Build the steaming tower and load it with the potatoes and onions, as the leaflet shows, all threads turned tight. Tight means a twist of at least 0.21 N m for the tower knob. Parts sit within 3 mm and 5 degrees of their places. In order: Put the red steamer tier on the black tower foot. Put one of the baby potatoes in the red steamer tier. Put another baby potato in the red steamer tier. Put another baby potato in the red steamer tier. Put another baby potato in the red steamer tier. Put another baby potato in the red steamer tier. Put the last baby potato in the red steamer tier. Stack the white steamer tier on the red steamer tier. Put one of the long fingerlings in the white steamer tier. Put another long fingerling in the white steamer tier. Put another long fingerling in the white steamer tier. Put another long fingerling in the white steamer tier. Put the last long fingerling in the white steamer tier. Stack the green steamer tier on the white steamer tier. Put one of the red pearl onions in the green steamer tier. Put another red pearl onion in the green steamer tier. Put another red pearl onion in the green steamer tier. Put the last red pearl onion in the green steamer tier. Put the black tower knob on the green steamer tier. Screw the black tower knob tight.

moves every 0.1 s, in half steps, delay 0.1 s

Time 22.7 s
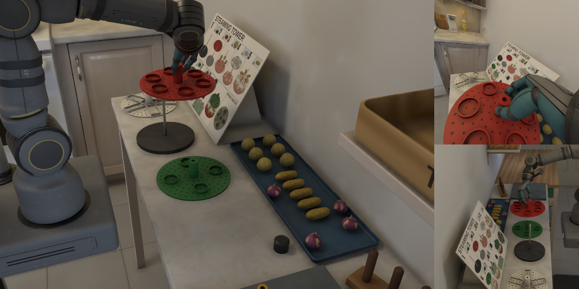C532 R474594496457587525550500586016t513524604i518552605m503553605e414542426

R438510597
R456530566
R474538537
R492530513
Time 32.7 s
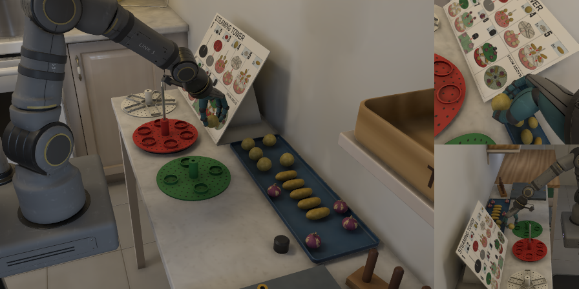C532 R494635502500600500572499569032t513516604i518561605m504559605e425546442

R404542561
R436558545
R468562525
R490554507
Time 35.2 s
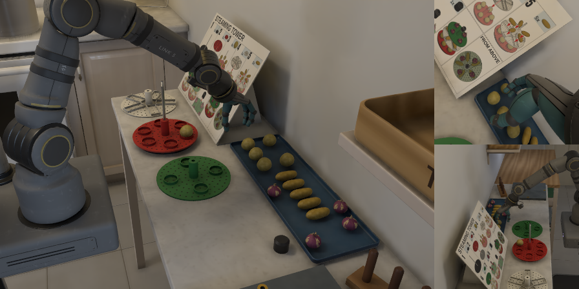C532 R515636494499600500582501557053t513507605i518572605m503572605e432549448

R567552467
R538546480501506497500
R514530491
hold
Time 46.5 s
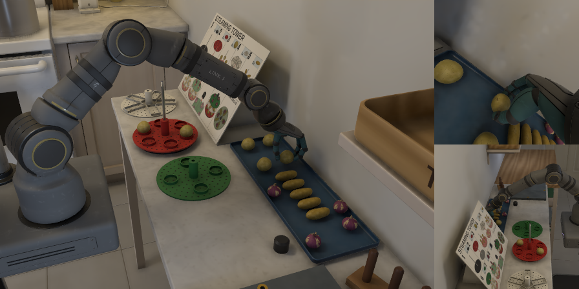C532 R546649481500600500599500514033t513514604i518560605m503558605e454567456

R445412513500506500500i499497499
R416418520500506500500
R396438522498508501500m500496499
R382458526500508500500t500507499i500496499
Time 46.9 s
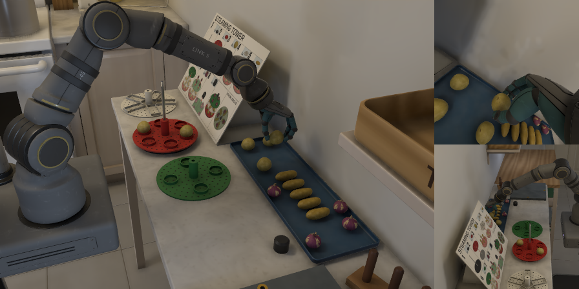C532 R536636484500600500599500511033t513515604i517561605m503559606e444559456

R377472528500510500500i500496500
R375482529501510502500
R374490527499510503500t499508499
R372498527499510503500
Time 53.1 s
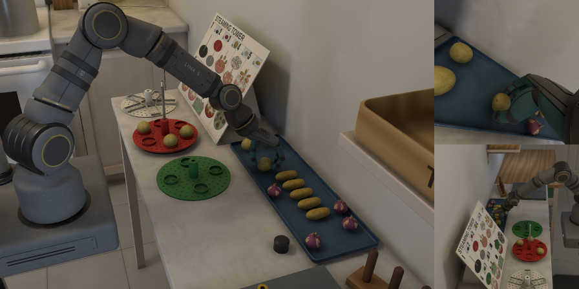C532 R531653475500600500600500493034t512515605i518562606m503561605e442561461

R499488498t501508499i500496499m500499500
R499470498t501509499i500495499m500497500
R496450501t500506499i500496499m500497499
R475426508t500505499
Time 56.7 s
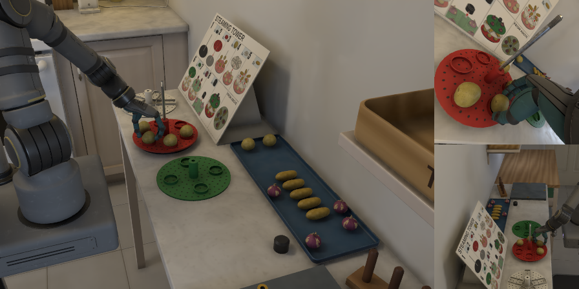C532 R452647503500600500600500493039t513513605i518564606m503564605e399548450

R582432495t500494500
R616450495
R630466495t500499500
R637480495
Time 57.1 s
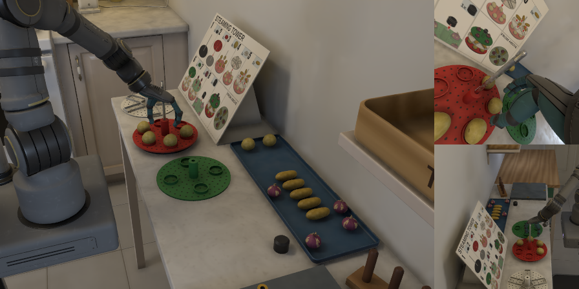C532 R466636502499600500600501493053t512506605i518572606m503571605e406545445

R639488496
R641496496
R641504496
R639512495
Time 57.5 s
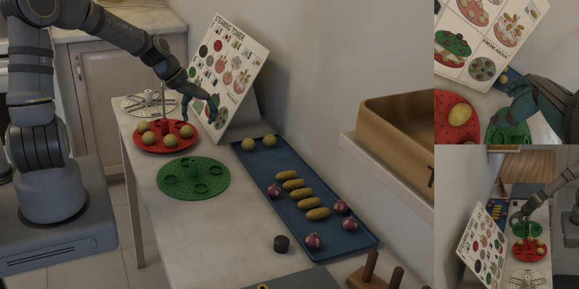C532 R490634501499600500600500493054t512506605i518573606m503572605e411549454

R637518495
R629530496
R616542495
R585550497
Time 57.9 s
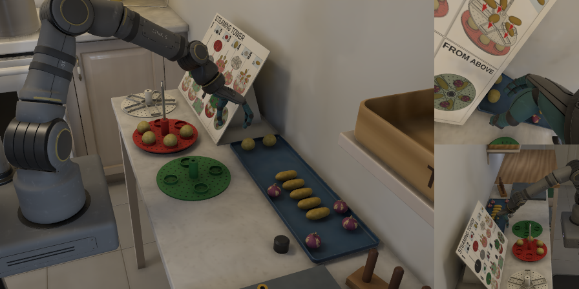C532 R513638501500600499600500493053t512506605i518573606m503572605e424555464

R552548499
R523532499
hold
hold
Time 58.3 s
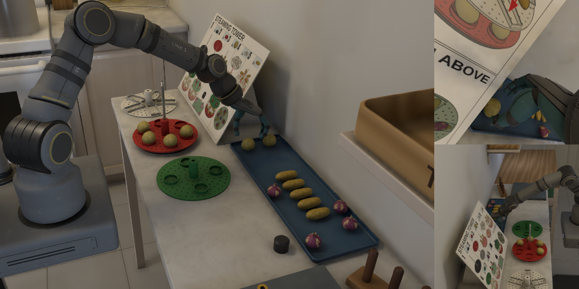C532 R522645500500600500600500493053t512506605i518573606m503572605e433562468

hold
R500500500
R500502500t500501500m500497500
R500516500t500503500i500497500m500495500
R499532498m500495500
R499540498t500504500m500495500
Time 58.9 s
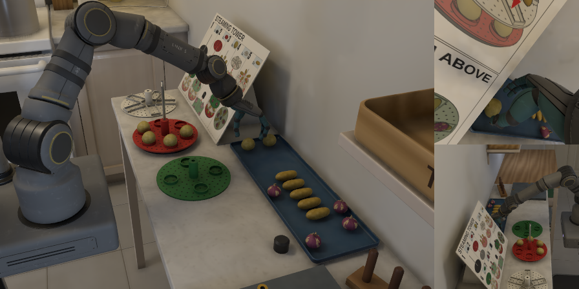C532 R522646500500600500600500493052t512507605i518572606m503570605e433563468

R499538498i500497500m500495500
R502524499t500504500i500496500m500495500
R502512499t500504500m500495500
Rt500504500i500495500m500495500
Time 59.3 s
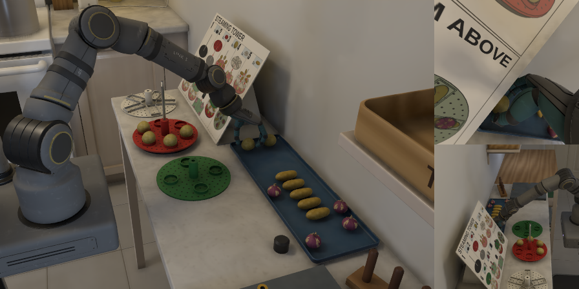C532 R522652500500600500600500493043t513511605i518568606m504564605e434565471

R499500498t500504500i500494500m500495500
Rt500504500i500493500m500495500
R499498498t500499500i500493500m500500499
R501494497i500492499m500501499
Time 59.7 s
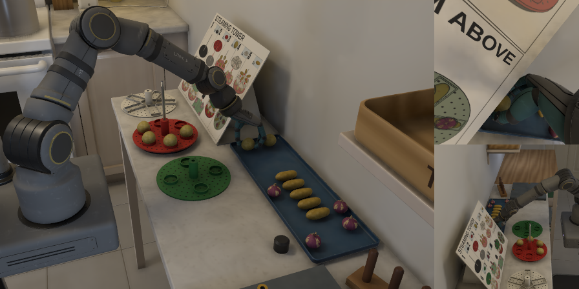C532 R522653500500600500600500493035t513513605i518562606m503559606e434566471

R502488499t500503499i500497499m500498499
R501472497t501509499i499497499m500497500
R500452500500502500500t501511499m500496500
R492422502500508500500t501508499m500498500
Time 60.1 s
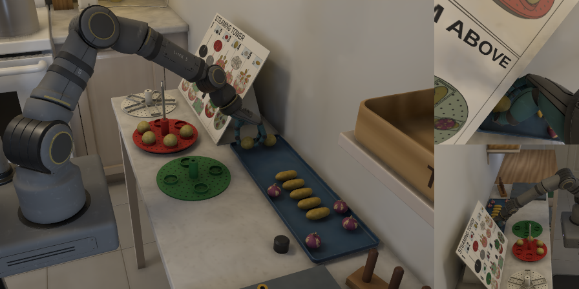C532 R522651500500600500600500493034t513513605i518559606m503559605e434565470

R483398507500512500500i500496499m500497499
R466390517500516500500t500506499
R446398527500518500500t500507499
R423422541500520500500t500508499
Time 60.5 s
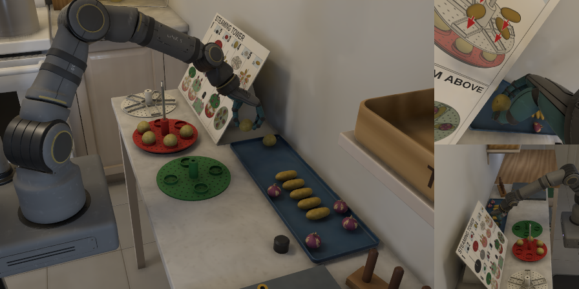C532 R519636502500600500599500487033t513514605i518559605m503559605e429559467

R406448548500522500500t500509499i500495499
R395476554500522500500
R392496557500524500500m500497499
R392516557499522503500t500508499
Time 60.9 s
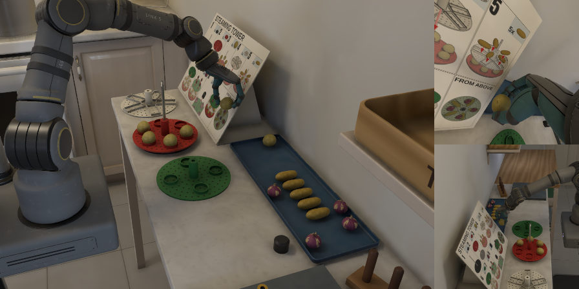C532 R504625510500600500597500475033t513514605i518559605m503558605e420556466

R394530556499522503500
R398544555501520502500
R403554551500520500500
R419568542500518500500e462542539
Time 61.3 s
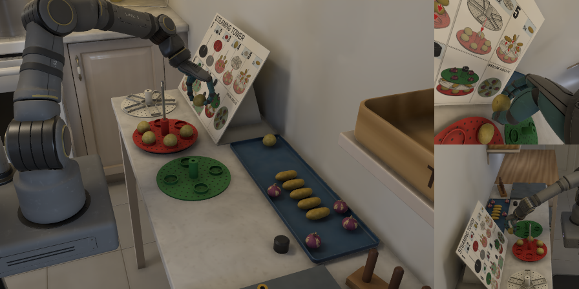C532 R486629520500600500593500462033t513514605i518559605m503558605e412559470

R435578533500514500500
R462578518500510500500
R481566508
R498548501501502502500
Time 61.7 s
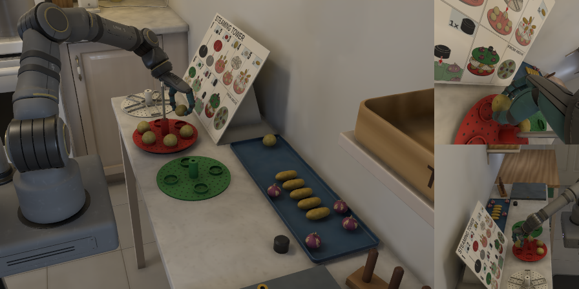C532 R473642527501600500589499454033t513514605i518559605m503558605e406567477

R502530499
R501516497
hold
hold
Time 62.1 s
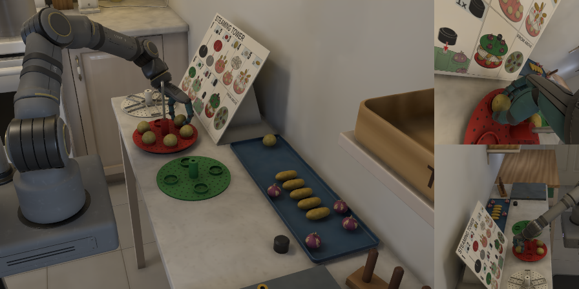C532 R473649527500600500588500453033t513514605i518559605m503558605e406569479

hold
R502500499t500506499i500497499
Rt500502500i500499500m500499500
Rt500499500i500501500m500501500
R502494499t500499500i500501500m500502500
R501472497500498500500t500498500i500502500m500502500
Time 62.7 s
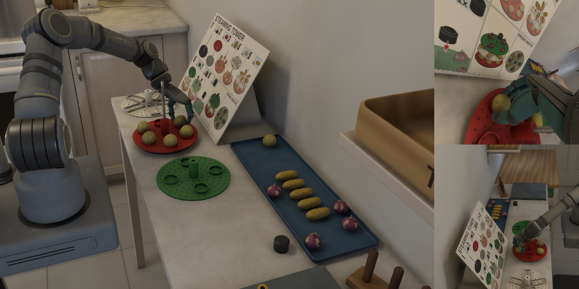C532 R473649527500600500588500453035t513512605i518560606m503559605e406570479

R503444497500496500500t500498500i500503500m500503500
R510412491500488500500t500495500i500507500m500507500
R519392481500478500500t500492500i500511500m500511500
R537386470500470500500t500495500
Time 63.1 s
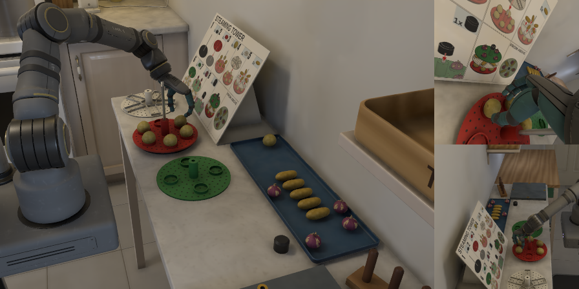C532 R473639526500600500590500457043t513509605i518564606m503564605e406566476

R552394459500466500500t500498500
R572410450500464500500
R588426445500462500500t500501500i499501500
R602444443500460500500
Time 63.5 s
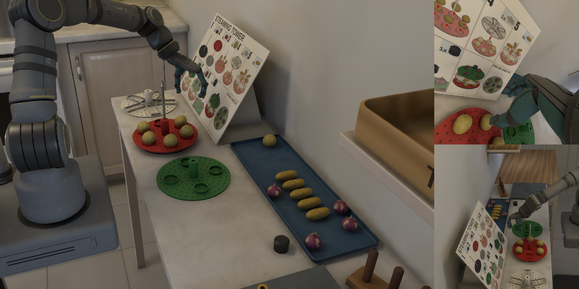C532 R482621520500600500597500476053t513506605i518572605m503572605e409555464

R611460447500458500500
R617478451500456500500
R620494456499456498500
R623510464499456498500
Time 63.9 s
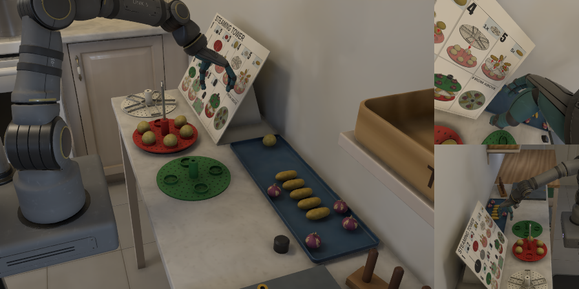C532 R501615511499600500600501501053t512506605i517572606m503572605e417550457

R625524471499456498500
R622542481502458499500
R613560488502458499500
R599582494502460499500
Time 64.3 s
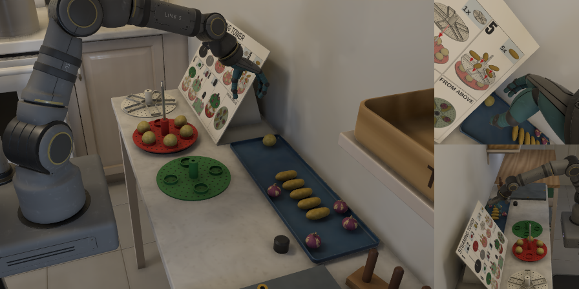C532 R522619506500600499596500527053t512506605i517572606m503572605e430553457

R582596500502464499500
R559604502502468499500
R539600503503474501500
R520582502502480499500
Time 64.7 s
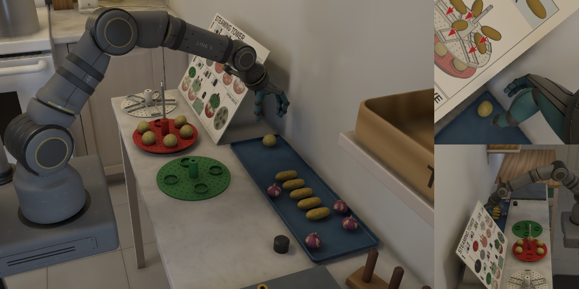C532 R536635506500600500589500546053t512506605i517572606m503572605e447562457

R507558502500488500500
R501532502
hold
hold
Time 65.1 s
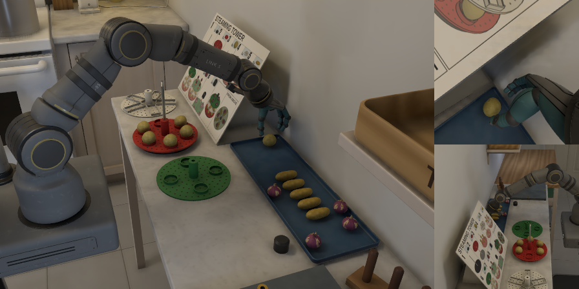C532 R538645506500600499585500553053t512506605i517572606m503572605e453567456

hold
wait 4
R497500499
hold
hold
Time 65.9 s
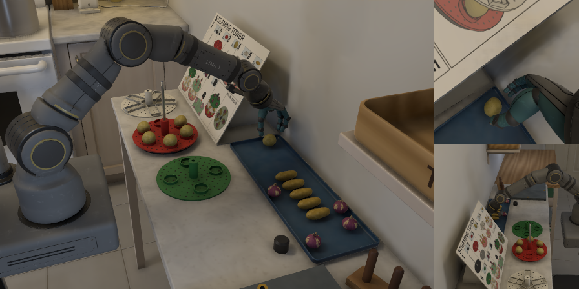C532 R537645506500600500585500553053t512506605i517572606m503572605e453567456

hold
R499516498t500502500i500498500m500497500
R499532498t500505500i500496500m500495500
R499542498
R501536497t500504500i500495500m500495500
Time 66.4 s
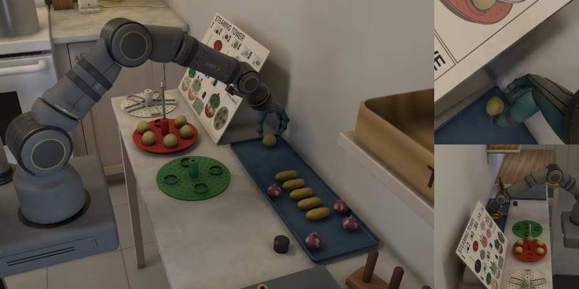C532 R537648506500600500585500553050t513508605i517571606m503570605e454567456

R499524498t500504500i500495500m500495500
Rt500504500i500495500m500495500
Rt500504500i500495500m500495500
Rt500504500i500494500m500495500
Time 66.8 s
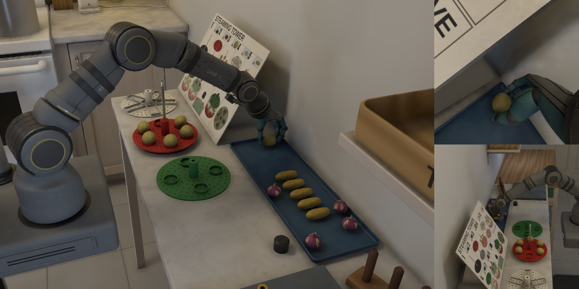C532 R537653506500600499585500553039t513513605i517565606m503564605e455569457

R502498499t500504500i500494500m500495500
R502496499t500499500i500499500m500495500
R502494499t500503499i500498499m500499499
R499488498t500508499i500496499
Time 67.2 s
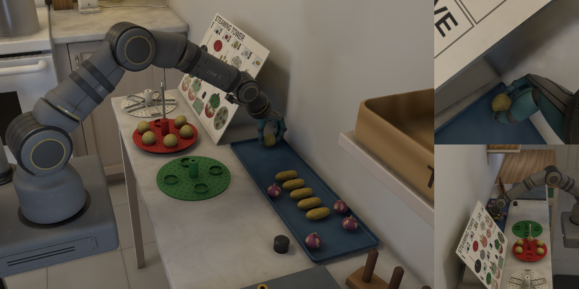C532 R537653506500600500585500553034t513514605i517561606m503559606e455569457

R499468498t501510499i500495499
R497444499m500498500
R493410498t501507499
R484384497
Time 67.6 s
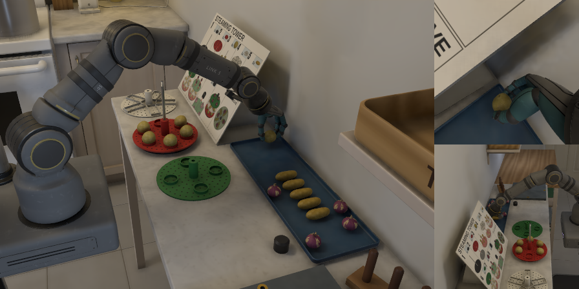C532 R537648506500600500585500553033t513515605i518561605m503560605e454567456

R470370497t500507499
R455370497
R439378498
R422388499
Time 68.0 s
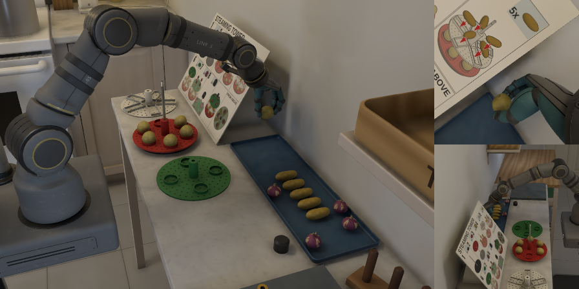C532 R533628506500600500585500553033t513515605i518561605m503560606e446559453

R407400504
R394414508
R381432516
R374448520
